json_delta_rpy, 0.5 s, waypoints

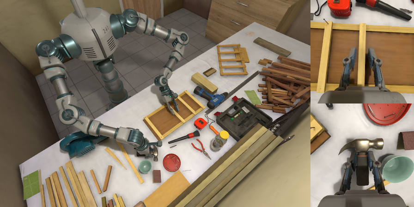R 618 -60 26, 16 18 -97, 83 -56 4, 27. L 490 225 48, 65 2 -76, 3 -100 0, 30. Base. Camera 889 -136 931, -49 27 -83, 57 82 -7

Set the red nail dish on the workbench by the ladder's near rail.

{"right": {"position": {"x": -55.6, "y": 3.2, "z": 64.0}, "rotation": {"roll": 0.2, "pitch": 0.1, "yaw": 0.7}, "grip": 0.00}, "left": {"position": {"x": 61.0, "y": -42.8, "z": 48.7}, "rotation": {"roll": -3.1, "pitch": -0.8, "yaw": 0.4}}, "base": {"forward": 0.1, "left": 0.2, "turn_left": 0.0}}
